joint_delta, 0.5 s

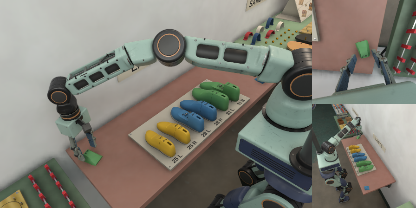R joints -29 76 41 43 -43 71 -144, 532 470 51, 1 0 -100, -36 93 0, 59. Torso joints 376. Base. Camera -107 616 724, 60 -48 -64, -68 -73 -10

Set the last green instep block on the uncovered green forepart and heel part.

R493528494483498488492500 B500500500
